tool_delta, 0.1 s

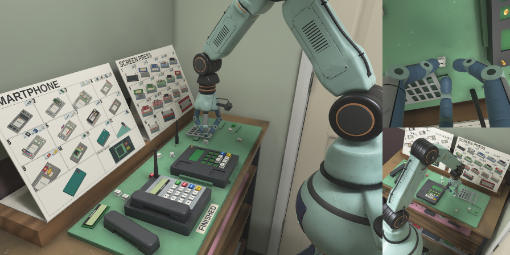R 67 454 975, 4 100 0, -93 3 -36, 24, tips 0 -20 147, 17 10 147, -17 10 146. Base. Camera 526, 1 41 91, 100 -2 0

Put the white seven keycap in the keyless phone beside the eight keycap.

R486498500496498496501t500500500i500500500m500500500
